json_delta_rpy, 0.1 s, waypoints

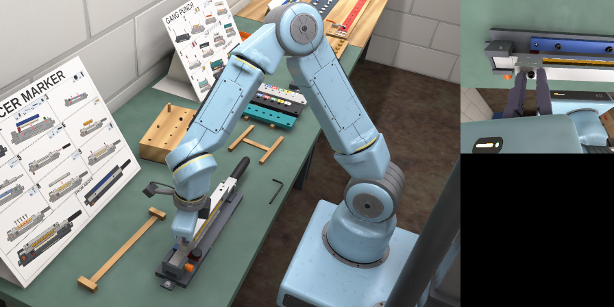R 401 245 946, 0 0 -100, 29 -96 0, 17. Base. Camera 85 862 1717, 28 -73 -62, -90 -42 9

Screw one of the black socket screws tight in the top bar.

{"arm": {"position": {"x": 1.3, "y": 1.2, "z": -0.6}, "rotation": {"roll": -0.1, "pitch": 0.2, "yaw": 13.7}}, "base": {"forward": 0.0, "left": 0.3, "turn_left": 0.0}}
